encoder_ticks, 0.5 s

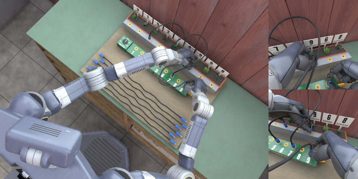R joints 42 59 -65 70 69 -55 24, 646 -165 80, -2 54 -84, 100 1 -1, 2, tips 15 35 124, 16 58 126, 6 45 64, -10 43 56, -22 42 51. L joints -14 69 -33 33 32 -49 47, 721 -125 112, 4 -55 -83, -100 -8 1, 1, tips 14 -36 124, 16 -59 126, 7 -45 63, -10 -42 57, -22 -41 51. Torso joints 588. Base. Camera 170 -211 1363, 21 17 -96, 64 -77 1
2524,2722,1314,2842,2830,1419,2327,2,15,35,124,16,58,126,6,45,64,-10,43,56,-22,42,51,1893,2831,1673,2429,2408,1486,2585,1,14,-36,124,16,-59,126,7,-45,63,-10,-42,57,-22,-41,51,588,0,0,2048

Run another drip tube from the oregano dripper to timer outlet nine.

2522,2714,1314,2833,2831,1426,2316,0,17,46,120,18,48,122,6,45,63,-11,43,56,-21,41,51,1890,2829,1675,2415,2409,1498,2578,0,16,-49,120,18,-46,121,6,-45,63,-11,-43,56,-21,-41,51,587,0,0,2048
